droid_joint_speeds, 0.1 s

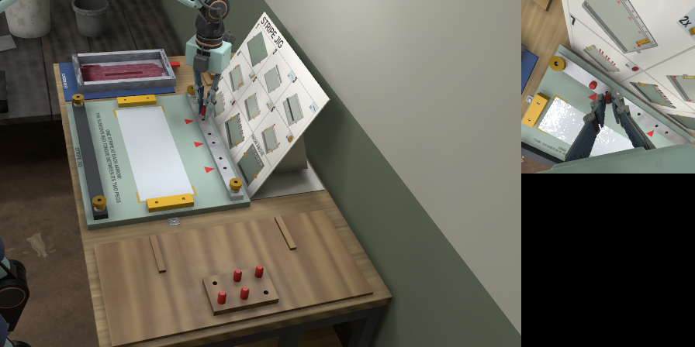R joints -35 63 -25 65 27 58 137, 619 235 74, 0 0 -100, 78 -63 0, 14. Torso joints 428. Base. Camera 241 -1023 943, 32 71 -63, 94 -32 12

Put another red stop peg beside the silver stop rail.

[-0.02, 0.02, 0.00, 0.00, 0.01, -0.02, 0.02, 1.00, 0.000, 0.000, 0.000, 0.00]
